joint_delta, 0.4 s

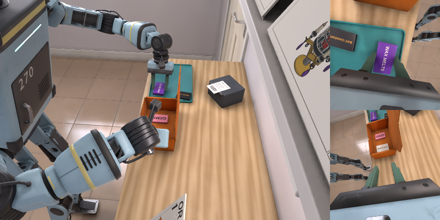R joints 81 47 -64 88 108 -75 -55, 520 -185 192, 1 65 -76, 100 -1 1, 36. L joints 62 47 -56 88 77 -84 -63, 488 282 23, -2 -26 -97, -100 7 0, 49. Torso joints 499. Base. Camera 613 -734 811, -7 74 -67, 99 10 0

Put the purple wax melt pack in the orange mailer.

R501500500501500500501500 L568524525586532433669495 B500500500
